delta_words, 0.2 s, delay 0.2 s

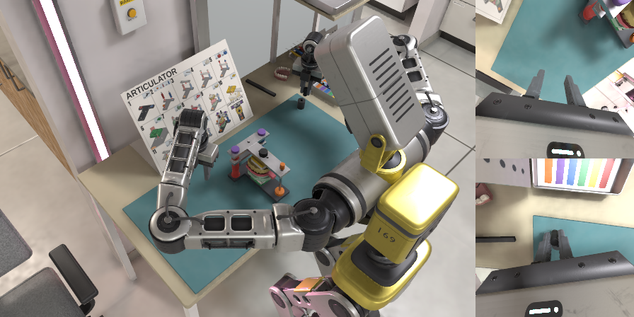R 248 1072 1219, -1 100 0, 89 1 -46, 15. L -115 971 753, 0 100 0, 94 0 -35, 40. Base. Camera 1138, 0 77 64, 100 1 0

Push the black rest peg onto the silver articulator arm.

R left 26 up 37 near 39 tipaway 0 close 15 L right 0 B500500500
